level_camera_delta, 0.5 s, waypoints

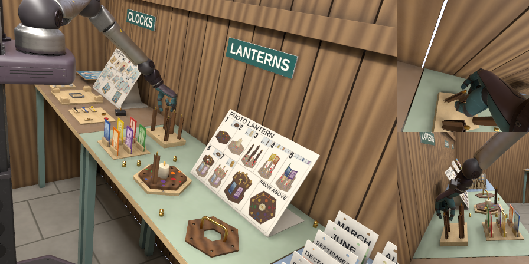R -74 519 1531, 4 100 1, 97 -4 23, 20, tips 15 22 124, 15 71 125, 6 43 74, -9 40 66, -21 39 59. Base. Camera 646, 6 37 93, 99 -16 0

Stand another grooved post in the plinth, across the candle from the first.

R506498495500502500499t500500500i500500500m500500500r500500500l500500500 B500500500
